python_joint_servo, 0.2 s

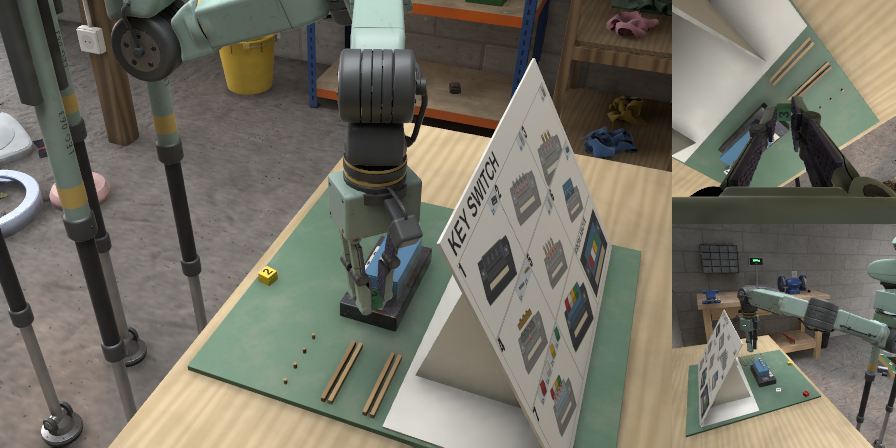R joints -6 112 95 78 68 90 -25, 716 -328 108, 1 -1 -100, -71 -70 0, 18. Torso joints 591. Base. Camera 916 -904 642, -31 74 -59, 92 39 -1
arm.servo_j([-0.110, 1.947, 1.651, 1.355, 1.192, 1.568, -0.437])
arm.gripper.move(0.018)
torso.move(0.591)
base.move(0.000, 0.000, 0.000)

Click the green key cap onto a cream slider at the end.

arm.servo_j([-0.253, 1.941, 1.562, 1.486, 1.203, 1.608, 0.005])
arm.gripper.move(0.000)
